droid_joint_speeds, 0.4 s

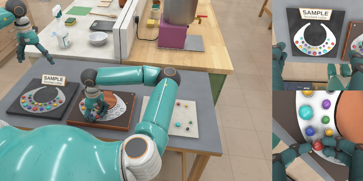R joints 118 42 -73 119 97 -89 135, 370 1 35, 0 0 -100, 84 -55 0, 18, tips 0 -19 130, 12 16 131, -12 16 131. L joints 142 84 -87 92 -66 105 -50, 500 304 231, 0 0 -100, 0 -100 0, 126, tips 0 75 145, 12 -74 147, -12 -74 147. Torso joints 371. Base. Camera -206 -265 757, 73 11 -67, 15 -99 0

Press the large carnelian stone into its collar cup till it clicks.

[0.02, 0.01, 0.02, 0.00, 0.03, -0.02, 0.00, 0.82, 0.000, 0.000, 0.000, 0.000, 0.003, 0.000, 0.000, 0.000, 0.000, 0.00, 0.00, 0.00, 0.00, 0.00, 0.00, 0.00, 0.00, 0.000, 0.000, 0.000, 0.000, 0.000, 0.000, 0.000, 0.000, 0.000, 0.000, 0.000, 0.000, 0.000]
